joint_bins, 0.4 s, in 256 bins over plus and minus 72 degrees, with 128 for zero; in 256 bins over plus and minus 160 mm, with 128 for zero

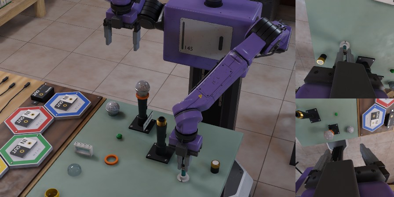R joints 151 61 65 120 -5 -128 102, 358 -229 317, 0 0 -100, 0 -100 0, 94. L joints 122 1 29 73 -12 -66 51, 582 86 58, 0 0 -100, 0 -100 0, 12. Torso joints 663. Camera 1642 399 1118, -75 -31 -59, -39 92 0

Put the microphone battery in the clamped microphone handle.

128 128 128 128 128 128 128 255 141 128 132 130 137 115 133 0 128
